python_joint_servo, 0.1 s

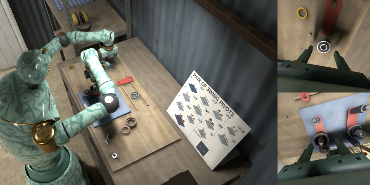R joints 109 -1 -77 92 -130 129 45, 418 75 133, 0 0 -100, 5 -100 0, 72. L joints 99 43 -77 83 130 -125 -4, 586 277 69, 0 0 -100, 100 4 0, 70. Torso joints 229. Base. Camera 207 -960 1233, 28 59 -75, 90 -44 -1
right.servo_j([1.896, -0.020, -1.339, 1.600, -2.271, 2.257, 0.785])
right.gripper.move(0.072)
left.servo_j([1.732, 0.749, -1.336, 1.446, 2.271, -2.190, -0.074])
left.gripper.move(0.070)
torso.move(0.229)
base.move(0.000, 0.000, 0.000)

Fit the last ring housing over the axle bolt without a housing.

right.servo_j([1.964, 0.096, -1.334, 1.638, -2.205, 2.277, 0.642])
right.gripper.move(0.078)
